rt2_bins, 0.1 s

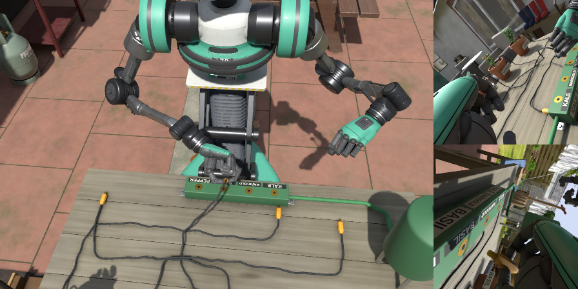R 472 40 103, 86 27 -45, -30 95 -1, 3, tips 18 34 105, 18 58 107, 6 45 63, -10 43 56, -22 42 51. L 402 347 196, 28 -30 -91, -60 68 -41, 18, tips 17 -24 106, 17 -70 108, 6 -43 74, -10 -40 66, -21 -39 60. Base. Camera 1066 112 1035, -62 -10 -78, -11 99 -4

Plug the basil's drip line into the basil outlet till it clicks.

0 127 128 125 128 126 129 255 128 128 128 128 128 128 128 128 128 128 128 128 128 128 128 128 128 128 128 128 128 207 128 128 128 128 128 128 128 128 128 128 128 128 128 128 128 128 128 128
